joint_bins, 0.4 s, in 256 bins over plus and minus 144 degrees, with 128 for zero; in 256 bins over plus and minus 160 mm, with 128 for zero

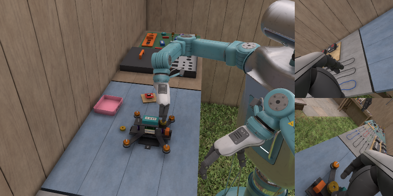R joints 89 59 -74 114 99 -63 -22, 469 -181 132, 0 -2 -100, 29 96 -2, 20, tips 15 23 124, 15 71 125, 6 44 75. L joints 92 50 -55 140 69 -108 78, 425 187 227, 0 0 -100, -100 0 0, 96, tips 15 12 123, 21 -106 124, 4 -106 125. Torso joints 229. Base. Camera 737 564 744, -22 -80 -55, -97 25 1

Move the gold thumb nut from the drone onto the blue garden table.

128 130 126 139 105 127 168 53 128 128 128 128 128 128 128 128 128 128 128 128 128 128 128 128 255 128 128 128 128 128 128 128 128 128 128 128 128 128
